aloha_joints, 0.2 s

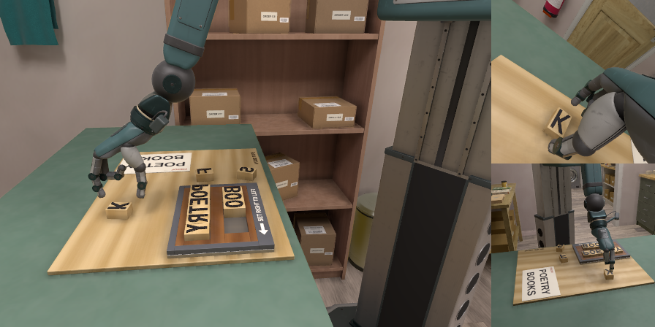R joints 27 78 81 -16 10, 619 -266 63, 6 9 -99, 82 -58 0, 40, tips 15 9 125, 15 84 125, 6 43 74. Torso joints 931. Base. Camera 734 325 359, -52 -76 -39, -82 57 0
[0.478, 1.366, 1.411, -0.286, 0.175, 0.42, 0.015, 0.009, 0.125, 0.015, 0.084, 0.125, 0.006, 0.043, 0.074, 0.931, 0.000, 0.000, 0.000]

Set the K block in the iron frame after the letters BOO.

[0.481, 1.387, 1.368, -0.269, 0.178, 0.42, 0.015, 0.009, 0.125, 0.015, 0.084, 0.125, 0.006, 0.043, 0.075, 0.931, 0.000, 0.000, 0.000]
